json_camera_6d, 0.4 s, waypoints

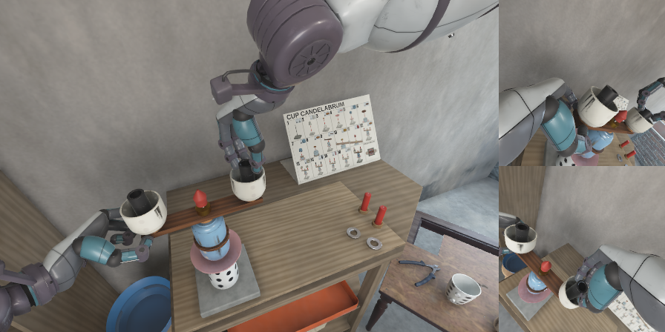R -7 -7 448, 13 81 57, -56 -41 72, 21, tips 13 36 152, 36 77 154, 9 78 154. L -198 133 463, 91 5 42, 33 54 -78, 19, tips 24 -30 134, 25 -84 136, 9 -55 78. Camera 652, -10 -80 -59
{"right": {"position": [-0.007, -0.007, 0.448], "rotation": [-0.820, 0.408, -0.401, -0.558, -0.415, 0.719], "gripper": 0.021, "thumb": [0.013, 0.036, 0.152], "index": [0.036, 0.077, 0.154], "middle": [0.009, 0.078, 0.154]}, "left": {"position": [-0.198, 0.133, 0.463], "rotation": [0.261, -0.840, -0.475, 0.328, 0.540, -0.775], "gripper": 0.019, "thumb": [0.024, -0.030, 0.134], "index": [0.025, -0.084, 0.136], "middle": [0.009, -0.055, 0.078]}}

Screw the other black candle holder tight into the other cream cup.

{"right": {"position": [-0.008, -0.020, 0.439], "rotation": [-0.815, 0.412, -0.406, -0.565, -0.411, 0.716], "gripper": 0.040, "thumb": [0.020, 0.027, 0.153], "index": [0.034, 0.088, 0.154], "middle": [0.009, 0.087, 0.154]}, "left": {"position": [-0.198, 0.133, 0.464], "rotation": [0.261, -0.840, -0.475, 0.327, 0.540, -0.776], "gripper": 0.005, "thumb": [0.025, -0.039, 0.130], "index": [0.028, -0.073, 0.131], "middle": [0.009, -0.055, 0.078]}}
